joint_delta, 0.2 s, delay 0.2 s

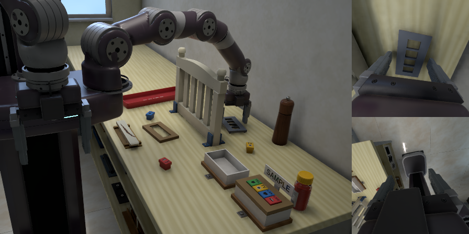R joints -36 14 14 108 0 44 36, 348 23 264, 0 0 -100, 0 -100 0, 94. L joints 104 76 4 53 0 47 -116, -65 712 27, 0 -1 -100, 22 98 -1, 94. Torso joints 736. Base. Camera 886 -9 568, -81 40 -42, 42 90 5

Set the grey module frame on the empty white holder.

L499511501493500494501500 B500500500
